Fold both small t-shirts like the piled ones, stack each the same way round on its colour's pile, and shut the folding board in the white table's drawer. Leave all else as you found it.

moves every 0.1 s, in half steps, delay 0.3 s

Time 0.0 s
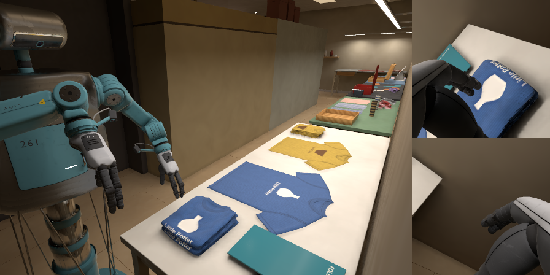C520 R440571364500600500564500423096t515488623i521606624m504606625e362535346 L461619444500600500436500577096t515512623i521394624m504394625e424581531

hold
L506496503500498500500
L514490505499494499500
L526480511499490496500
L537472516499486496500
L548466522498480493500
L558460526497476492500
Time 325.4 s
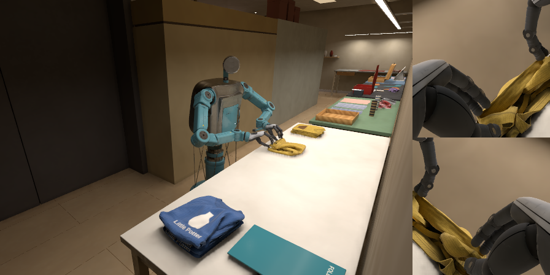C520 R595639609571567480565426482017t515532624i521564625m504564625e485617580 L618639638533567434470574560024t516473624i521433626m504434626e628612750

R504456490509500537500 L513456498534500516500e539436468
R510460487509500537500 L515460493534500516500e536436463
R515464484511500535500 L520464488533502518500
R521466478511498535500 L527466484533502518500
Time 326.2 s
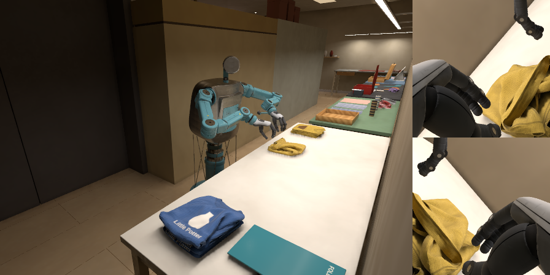C520 R596624604530595491592469476023t515528624i521566625m504566625e503595569 L624624638514595473458531585024t516473624i521433626m504434626e641587737

R526462475510498532500 L531462480531502516500
R522468477508498530500 L525468483527502515500
R517476483506500523500 L520474486520500511500
R514482488505500515500 L515482490516500507500
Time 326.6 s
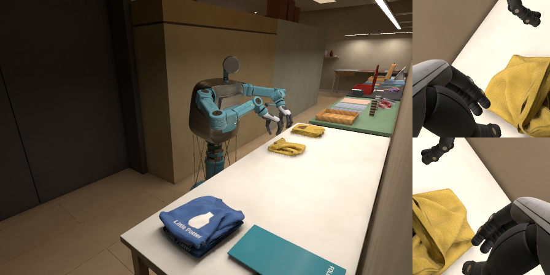C520 R601616598503600499597497474023t515528624i521566625m504566625e515583569 L630616634502600497456504590024t516473624i521433626m504434626e642576725

R508488491502500510500 L510490493510500504500
L504496496
hold
R500500500500500500500 L499500501500500500500
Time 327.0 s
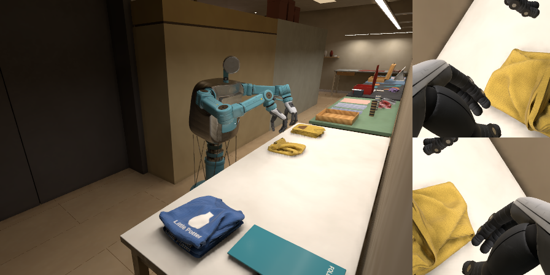C520 R604611595488599503596513476023t515528624i521566625m504566625e522579571 L634611632495599512457487589024t516473624i521433626m504434626e641572718

hold
L500500500
R506504500t500493500i500506500m500506500 L504504496t500505500i501495500m500495500
R514512497t500492500i500507500m500507500 L510510487t500507500i501493500m500493500
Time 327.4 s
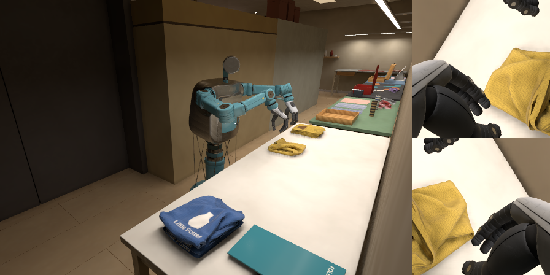C520 R604611595486599503596514475023t515528624i521566625m504566625e523578571 L634611632494599513457486589024t516473624i521433626m504434626e641572718

R524520492500502497500 L518520478499498499500
R532528490 L525528471496498499500i500497500
R541534487499502496500 L532534461496498499500
R552542483499502496500 L539542454496498499500e491516466
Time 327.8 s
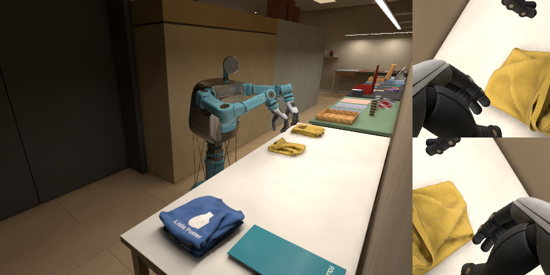C520 R606612594487599503596514475035t515522624i521571625m504572625e524579572 L636612630494599513457486589034t515478624i521428626m504428626e641573716

R556546482499502496500 L543546450494498497500e489514465
R556546482498502493500 L544548448494498497500
R555548483498502493500 L541548448496498496500
R552554483497502494500 L537552453496498496500
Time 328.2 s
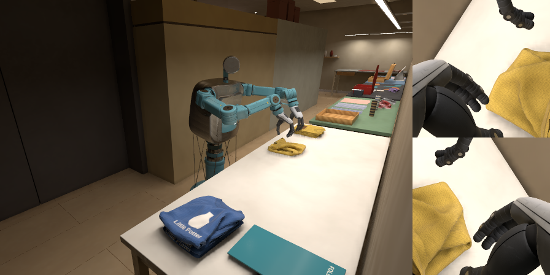C520 R616620591489599503596511474038t515520624i521573625m504573625e530583576 L643620621495599510455489589038t515480624i521427626m504427626e639577710

R546558486497502494500 L530558460494498497500
R534560491 L521562470494498497500
R521558495499500496500 L512560481
R510554498 L506554491
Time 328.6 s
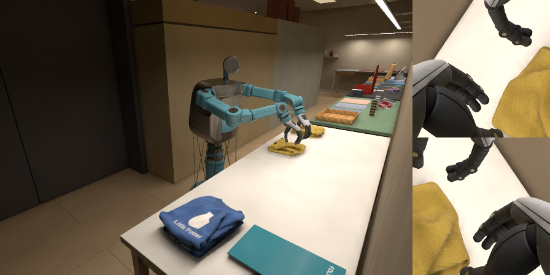C520 R628631587493600502596507472038t515520624i521573625m504573625e537588581 L651631610496600507454492589038t515480624i521427626m504427626e635582700

R503546500e502514507 L503544497
R501534501 L501534499
R501522499 L499524499
R500516500 L500516500
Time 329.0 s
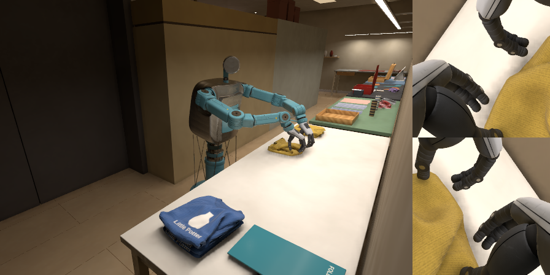C520 R632643586495600501596506472038t515520624i521573625m504573625e538593585 L654643607497600505454494588038t515480624i521427626m504427626e632588697

R500510500 L500510500t499500500
Rt500500501
R499508499
Lt500499500
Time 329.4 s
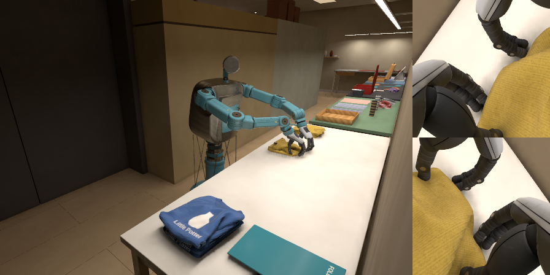C520 R632647586495600501596505472038t515520624i521573625m504573625e539594585 L654647606497600505453495588038t516480624i521427626m504427626e631589697

hold
Rt500505500i500496500m500495500 Lt500495500i500506500m500506500
R496508499 L501508504
R494508500t500505500m500495500 L500506506i500506500m500506500
R494508500t500505500i500496500m500495500 L499508507t500495500i500506500m500506500
